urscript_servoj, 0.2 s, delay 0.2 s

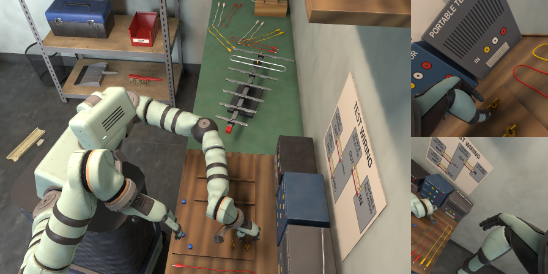R joints 141 80 -55 90 159 -152 107, 484 -267 453, 0 0 -100, 100 0 0, 81, tips 13 -10 103, 18 89 104, 3 90 105. L joints 112 23 -80 68 87 -98 117, 669 -49 46, 0 0 -100, -97 -23 0, 10, tips 12 -23 104, 13 -55 105, 5 -37 63. Torso joints 93. Base. Camera 689 -558 1134, -20 62 -76, 95 30 -1
servoj([2.4673, 1.3948, -0.9630, 1.5634, 2.7685, -2.6504, 1.8686]) # right
rq_move(0) # right
set_thumb([0.013, -0.010, 0.103]) # right
set_index([0.018, 0.089, 0.104]) # right
set_middle([0.003, 0.090, 0.105]) # right
servoj([1.9528, 0.3947, -1.4048, 1.1948, 1.5177, -1.7064, 2.0406]) # left
rq_move(222) # left
set_thumb([0.012, -0.023, 0.104]) # left
set_index([0.013, -0.055, 0.105]) # left
set_middle([0.005, -0.037, 0.063]) # left
set_torso([0.093])
set_base([0.000, 0.000, 0.0000])

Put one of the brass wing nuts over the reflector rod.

servoj([1.9200, 0.3810, -1.4181, 1.1877, 1.4759, -1.6761, 2.0449]) # left
set_thumb([0.012, -0.023, 0.105]) # left
set_index([0.012, -0.056, 0.105]) # left
